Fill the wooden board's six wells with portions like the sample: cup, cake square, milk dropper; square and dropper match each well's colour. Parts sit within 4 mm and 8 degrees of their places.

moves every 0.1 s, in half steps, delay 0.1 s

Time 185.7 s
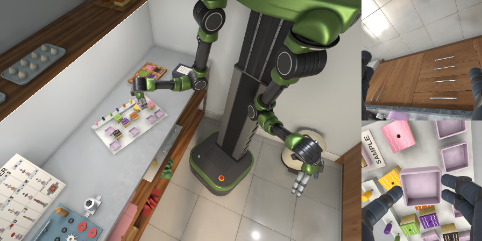C555 R428749463500600499551499414050t500466645i512534646m488534646e519709472 L634726321509590458583516553126t500575645i512426647m488426647e597707412

R496494638502538500500
R496496640500540498500
R496498640502540498500
R496498640502540500500
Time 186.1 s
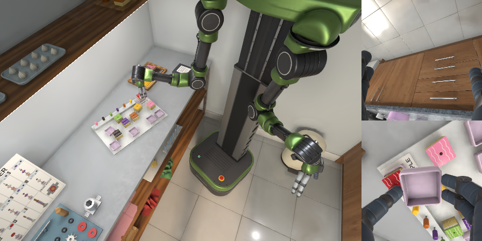C555 R427747487500600499531499405050t500466645i512534646m488534646e517709474 L634726321509590458583516553126t500575645i512426647m488426647e597707412

R498500638502540500500
R498500638502540500500
R496500638502540500500
R496498640502538500500
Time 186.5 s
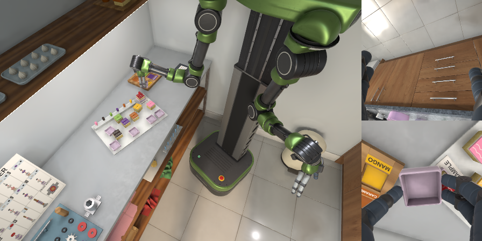C555 R427747511500600499507499400050t500466645i512534646m488534646e511708478 L634726321509590458583516553126t500575645i512426647m488426647e597707412

R496498640502538500500
R496498638502538500500
R496500638502540500500
R498502638502540500500
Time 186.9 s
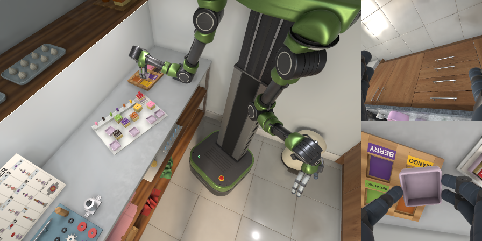C555 R425748534500600499484499401050t500466645i512534646m488534646e502705486 L634726321509590458583516553126t500575645i512426647m488426647e597707412

R498504638502540500500
R498508636500536500500
R499514634500532500500
R498520630502526500500
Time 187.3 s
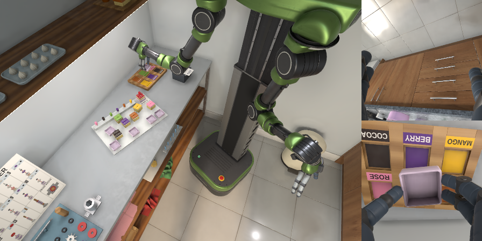C555 R425749558500600499462499408050t500466645i512534646m488534646e491699497 L634726321509590458583516553126t500575645i512426647m488426647e597707412

R498528620502520500500
R500536598502512500500
R500544573
R502546545502502500500
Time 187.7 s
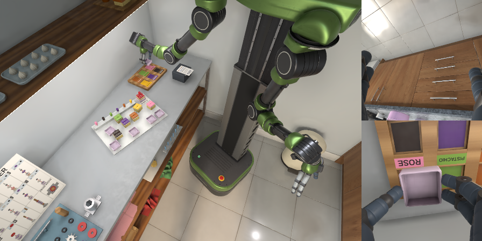C555 R424754579500600499450499413050t500466645i512534646m488534646e482689511 L634726321509590458583516553126t500575645i512426647m488426647e597707412

R502540523
R502526509
hold
hold
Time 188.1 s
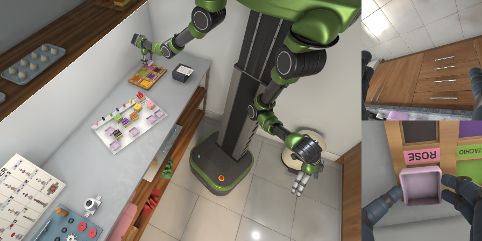C555 R424761585501600500449500414050t500466645i512534646m488534646e479684516 L634726321509590458583516553126t500575645i512426647m488426647e597707412

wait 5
R502496498
hold
hold
R502498498
hold
R500500498
R496502497
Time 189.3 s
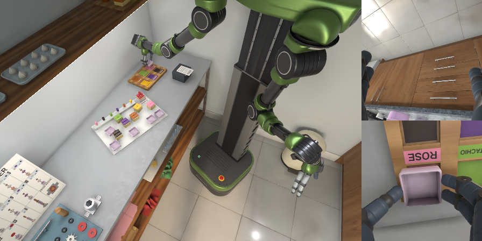C555 R424761585500600500449500414050t500466645i512534646m488534646e479684516 L634726321509590458583516553126t500575645i512426647m488426647e597707412

R494506497
R493508495500502500500
R495510495
R499508496
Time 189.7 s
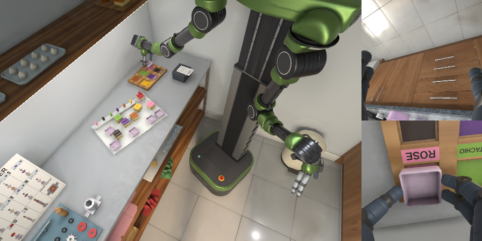C555 R423762585500600500449500414050t500466645i512534646m488534646e478683517 L634726321509590458583516553126t500575645i512426647m488426647e597707412

R500508498
R502510498
R502510500
R502510500
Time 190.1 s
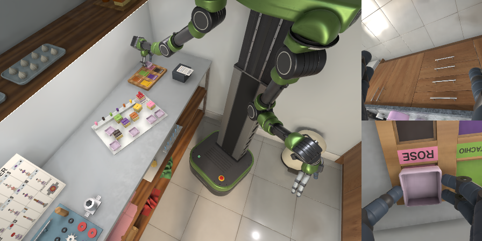C555 R422764584501600500448500414050t500466645i512534646m488534646e476682517 L634726321509590458583516553126t500575645i512426647m488426647e597707412

R502510500
R502510498
R502510498
R502510498
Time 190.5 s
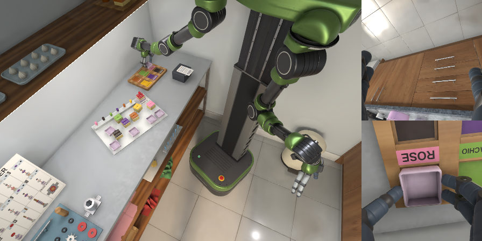C555 R422767584501600500448500414050t500466645i512534646m488534646e475680518 L634726321509590458583516553126t500575645i512426647m488426647e597707412

Rt500502500i500498500m500498500
Rt500499500i500499500m500499500
R502500498t500499500i500502500m500502500
Rt500498500i500503500m500503500
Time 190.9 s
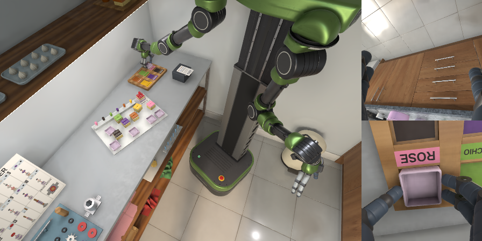C555 R422768584500600500448500414052t500465645i512534647m488534647e475680518 L634726321509590458583516553126t500575645i512426647m488426647e597707412

Rt500497500i500504500m500504500
R502498500t500496500i500504500m500504500
hold
hold
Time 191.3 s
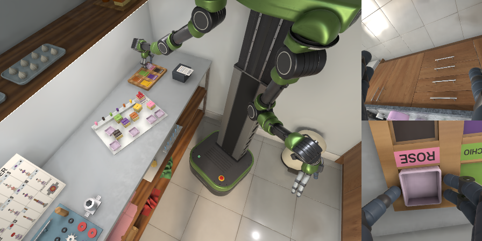C555 R422768584500600500448500414059t500462645i512538647m488538647e475679519 L634726321509590458583516553126t500575645i512426647m488426647e597707412

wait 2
R503478493t500498500i500501500m500501500
R508460479500498500500
R517454444500494500500i500501500m500501500
R528460408500488500500
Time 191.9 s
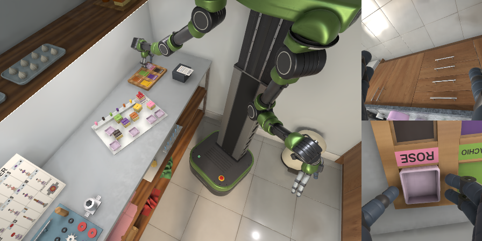C555 R422766584500600500449500414063t500459645i512539646m488539646e477682517 L634726321509590458583516553126t500575645i512426647m488426647e597707412

R535472378500478500500
R538480367500468500500
R538488363498460500500
R538492365498454500500
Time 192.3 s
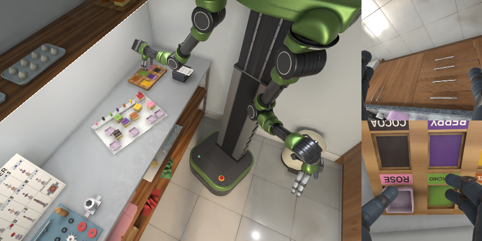C555 R427760566500600501458501409063t500459645i512539646m488539646e490697501 L634726321509590458583516553126t500575645i512426647m488426647e597707412

R538496365498452500500
R540498367500450500500
R538498367500450500500
R538498367498450502500
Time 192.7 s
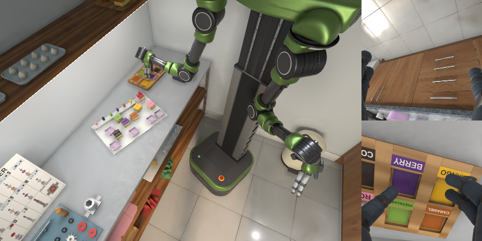C555 R433759543500600500485500401063t500459645i512539646m488539646e507706486 L634726321509590458583516553126t500575645i512426647m488426647e597707412

R538498367498450500500
R537500369498452500500
R537500369498452500500
R537500369498452500500
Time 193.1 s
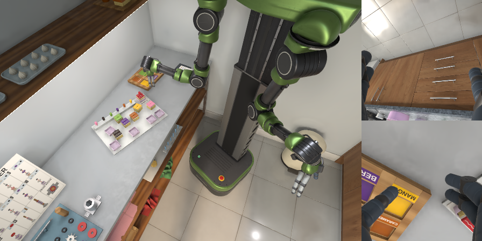C555 R439759520500600501514501401063t500459645i512539646m488539646e523709476 L634726321509590458583516553126t500575645i512426647m488426647e597707412

R537500369498450502500
R537500369498450502500
R538502367498452500500
R538502367498454500500
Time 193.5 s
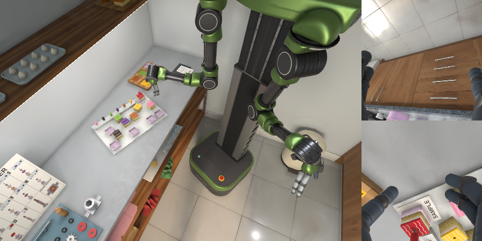C555 R445759497500600501542501409063t500459645i512539646m488539646e538709474 L634726321509590458583516553126t500575645i512426647m488426647e597707412

R535504370498460500500
R534504376498468500500
R529506390498478500500
R524506405498488500500
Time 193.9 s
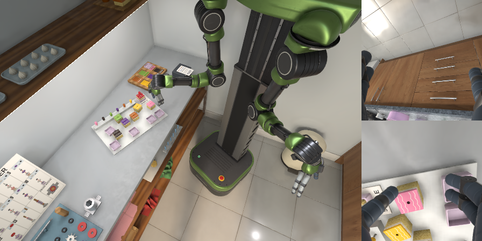C555 R452759475500600501563501422063t500459645i512539646m488539646e547707479 L634726321509590458583516553126t500575645i512426647m488426647e597707412

R520510428
R514510448498498500500
R508508469
hold
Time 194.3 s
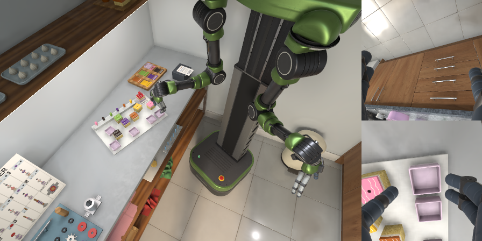C555 R455761461500600501567500426063t500459645i512539646m488539646e546707483 L634726321509590458583516553126t500575645i512426647m488426647e597707412

hold
hold
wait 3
R500502502
hold
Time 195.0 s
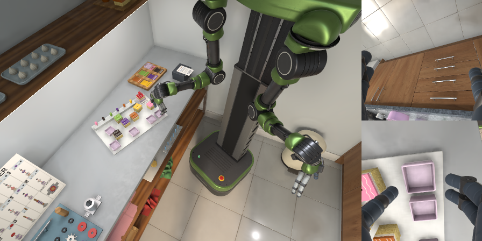C555 R455761459500600500568500426063t500459645i512539646m488539646e545707483 L634726321509590458583516553126t500575645i512426647m488426647e597707412

hold
hold
R499512504500498500500
R499526506500496500500
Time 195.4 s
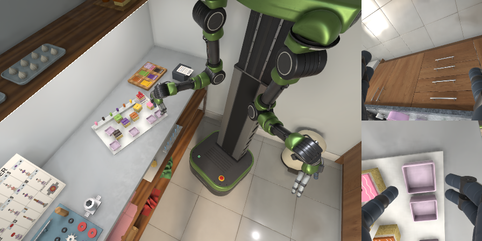C555 R455762459500600500568500426063t500459645i512539646m488539646e545707483 L634726321509590458583516553126t500575645i512426647m488426647e597707412

R499538506
R499540504t500504500i500496500m500496500
R502534502t500505500i500495500m500495500
R500526500t500505500i500495500m500495500
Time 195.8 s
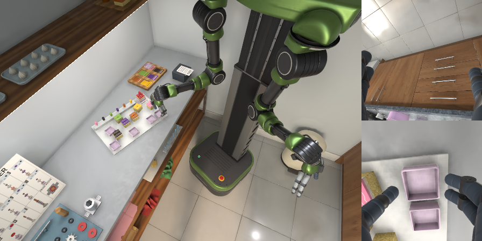C555 R455768460500600500569500428060t500461645i512538646m488538646e545707483 L634726321509590458583516553126t500575645i512426647m488426647e597707412

R502516500t500505500i500495500m500495500
Rt500505500i500495500m500495500
Rt500501500i500499500m500499500
Rt500504500i500498500m500497500
Ri500497499
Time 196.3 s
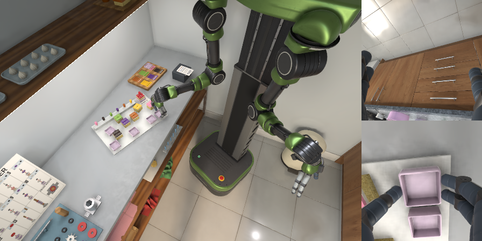C555 R455770460500600500569500427051t500465645i512533647m488533647e545707483 L634726321509590458583516553126t500575645i512426647m488426647e597707412

R500496502t500506499i500496499m500496499
R499478504
R495456513
R484438540500506500500
R472432570500514500500m500495500
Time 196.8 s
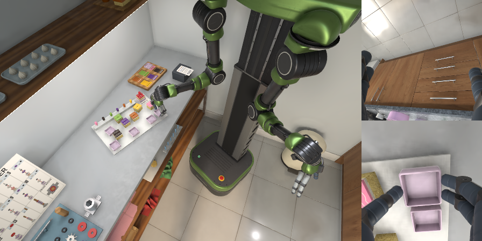C555 R455766461500600500569500427050t500466645i512533646m488533646e545707483 L634726321509590458583516553126t500575645i512426647m488426647e597707412

R461440596500526500500
R454454613500536500500
R451470619500544500500
R451482619502548500500
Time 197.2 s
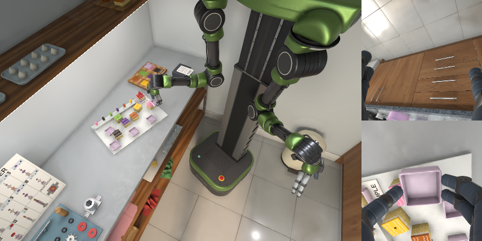C555 R448757477500600499557499418050t500466645i512533646m488533647e543708478 L634726321509590458583516553126t500575645i512426647m488426647e597707412

R453488619502548500500
R453492619502548500500
R453494619502548500500
R453496617502550500500
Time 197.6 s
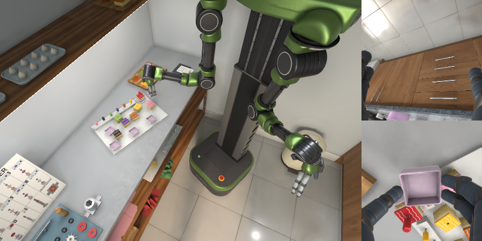C555 R440755497500600499532499405050t500466645i512533646m488533647e532709475 L634726321509590458583516553126t500575645i512426647m488426647e597707412

R453498617502550500500
R453498617502548500500
R453500617502548500500
R453500617502548500500
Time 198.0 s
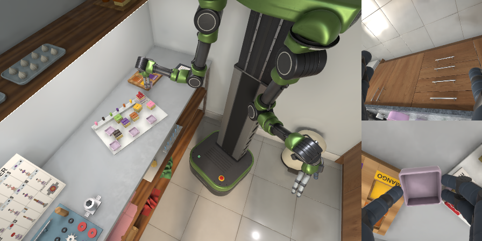C555 R431754517500600499503499400050t500466645i512533646m488533647e517709477 L634726321509590458583516553126t500575645i512426647m488426647e597707412

R453500617502548500500
R455500618500548500500
R455504618500548500500
R455506618500548500500
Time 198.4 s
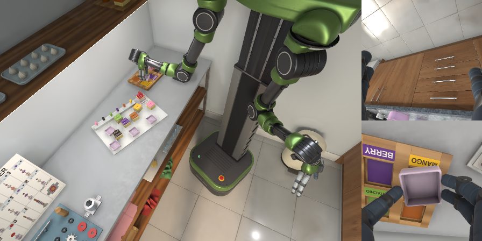C555 R423755537500600499475499403050t500466645i512533646m488533647e500704486 L634726321509590458583516553126t500575645i512426647m488426647e597707412

R453512617502542500500
R456516614502534500500
R463524599502522500500
R471530580502514500500
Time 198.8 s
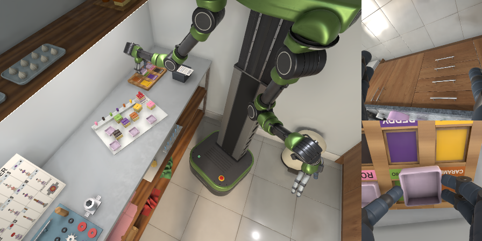C555 R415758557500600499452499412050t500466645i512533646m488533647e484695499 L634726321509590458583516553126t500575645i512426647m488426647e597707412

R482534552
R491532527
R498524510
hold
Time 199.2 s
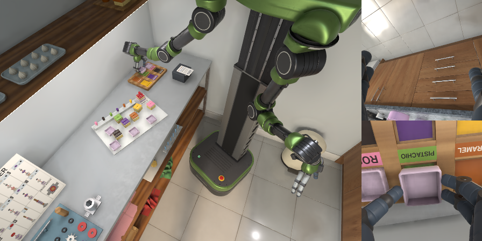C555 R411764566500600500448500414050t500466645i512533646m488533647e474685508 L634726321509590458583516553126t500575645i512426647m488426647e597707412

R502502500500500500500
hold
hold
hold
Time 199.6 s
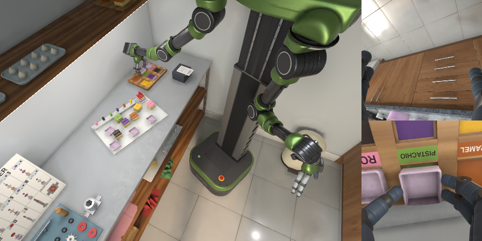C555 R411765566500600500448500414050t500466645i512533646m488533647e473684508 L634726321509590458583516553126t500575645i512426647m488426647e597707412

hold
hold
R504496499
hold
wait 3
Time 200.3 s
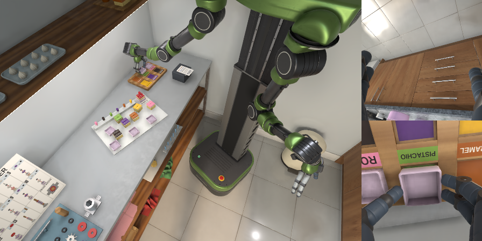C555 R411765566500600500448500414050t500466645i512533646m488533647e473684508 L634726321509590458583516553126t500575645i512426647m488426647e597707412

R504500501
R504502501
R504506501
R502508500
R502510500
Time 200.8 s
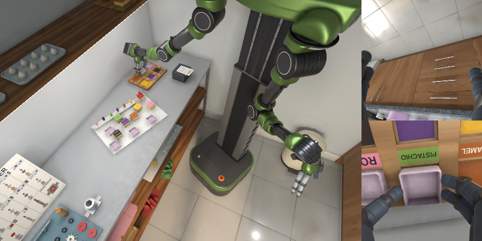C555 R412766566500600500448500414050t500466645i512533646m488533647e473684508 L634726321509590458583516553126t500575645i512426647m488426647e597707412

R502510500
R502510500
R502508500t500503500i500497500m500496499
R502506498t500501500i500499500m500499500
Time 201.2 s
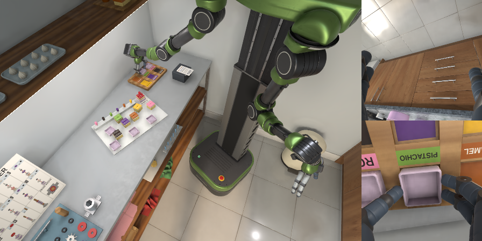C555 R412768566500600500448500414050t500466645i512533646m488533647e472683509 L634726321509590458583516553126t500575645i512426647m488426647e597707412

Rt500499500i500501500m500501500
Rt500498500i500502500m500502500
Rt500497500i500504500m500504500
Rt500496500i500505500m500505500
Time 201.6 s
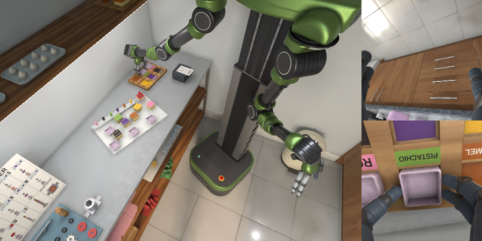C555 R412768566500600500448500414054t500464645i512535646m488535647e472682509 L634726321509590458583516553126t500575645i512426647m488426647e597707412

Ri500503500
Ri500502500
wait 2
R502476500t500498500i500502500m500501500
R499452494502500502500
